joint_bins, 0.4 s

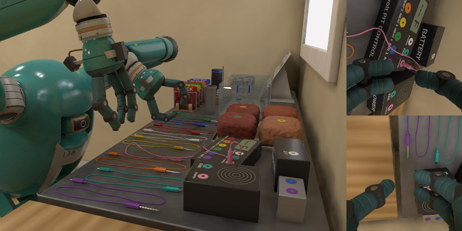R joints 143 91 -84 94 109 -99 -56, 527 -332 205, 20 7 -98, -4 100 6, 22, tips 0 -20 146, 12 19 147, -12 19 147. L joints 139 34 -78 104 61 -99 -70, 552 -60 155, 78 7 -63, 61 19 77, 22, tips 0 20 130, 12 -19 130, -12 -19 131. Torso joints 347. Base. Camera 803 -780 346, -34 90 -26, 94 35 -1

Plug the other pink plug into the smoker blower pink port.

128 128 128 128 128 128 128 44 128 128 128 128 128 128 128 128 128 115 125 144 108 160 125 190 45 128 128 128 128 128 128 128 128 128 129 128 128 128
